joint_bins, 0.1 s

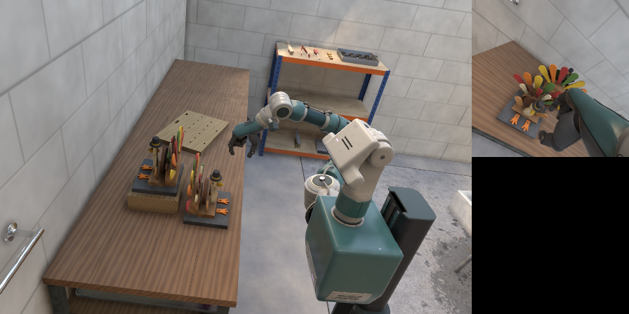R joints 77 125 -49 129 104 -73 16, 287 -417 282, -1 -2 -100, 99 -10 -1, 27, tips 16 18 124, 15 76 125, 7 44 74, -10 40 66, -21 39 59. Torso joints 640. Base. Camera 413 659 960, -9 -84 -54, -99 2 13

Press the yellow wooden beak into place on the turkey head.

128 128 128 128 128 128 128 73 128 128 128 128 128 128 128 128 128 128 128 128 128 128 128 128 128 128 128
